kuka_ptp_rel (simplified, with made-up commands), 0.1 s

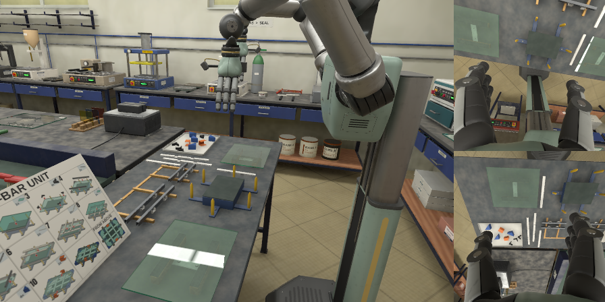R joints -26 146 45 101 -81 48 49, 490 -272 1315, 0 0 -100, 0 100 0, 126, tips 0 -75 145, 23 74 147, 0 74 147, -23 74 147. L joints 145 25 -120 109 -71 45 -102, 469 126 1269, 0 0 -100, 0 -100 0, 126, tips 0 76 145, 23 -74 147, 0 -74 147, -23 -74 147. Torso joints 829. Base. Camera 326 1064 1456, 14 -92 -36, -99 -17 3

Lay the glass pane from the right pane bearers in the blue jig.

R: PTP_REL {A1 0.10, A2 -0.36, A3 -0.25, A4 0.04, A5 -0.02, A6 -0.11, A7 -0.33}
L: PTP_REL {A1 -0.06, A2 -0.43, A3 0.19, A4 -0.17, A5 0.00, A6 0.09, A7 0.27}
SET_base({forward -0.5, left -7.1, turn_left -0.69})
